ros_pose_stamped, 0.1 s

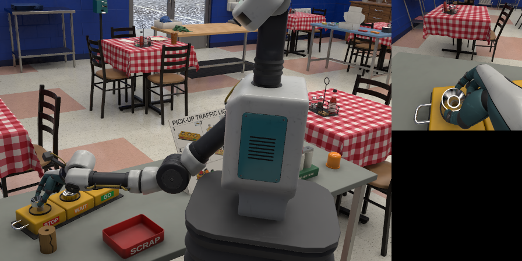R 696 -190 94, 45 35 -82, 62 -79 0, 29, tips 16 16 124, 15 75 125, 6 45 63, -10 43 56, -22 42 51. Base. Camera -22 951 854, 16 -92 -37, -98 -19 4
pose: {position: {x: 0.6963, y: -0.1902, z: 0.0937}, orientation: {x: -0.901, y: -0.312, z: -0.284, w: 0.097}}
gripper: {position: 0.0287}
thumb: {thumb_x: 0.0161, thumb_y: 0.0163, thumb_z: 0.1243}
index: {index_x: 0.0150, index_y: 0.0749, index_z: 0.1255}
middle: {middle_x: 0.0062, middle_y: 0.0452, middle_z: 0.0627}
ring: {ring_x: -0.0104, ring_y: 0.0430, ring_z: 0.0560}
little: {little_x: -0.0219, little_y: 0.0416, little_z: 0.0512}
base: {forward: 0.0000, left: 0.0000, turn_left: 0.000}

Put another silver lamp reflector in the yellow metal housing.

pose: {position: {x: 0.6959, y: -0.1906, z: 0.0935}, orientation: {x: -0.901, y: -0.312, z: -0.284, w: 0.097}}
gripper: {position: 0.0135}
thumb: {thumb_x: 0.0172, thumb_y: 0.0314, thumb_z: 0.1215}
index: {index_x: 0.0171, index_y: 0.0592, index_z: 0.1225}
middle: {middle_x: 0.0062, middle_y: 0.0449, middle_z: 0.0627}
ring: {ring_x: -0.0107, ring_y: 0.0433, ring_z: 0.0555}
little: {little_x: -0.0216, little_y: 0.0416, little_z: 0.0512}
base: {forward: 0.0001, left: 0.0000, turn_left: 0.000}
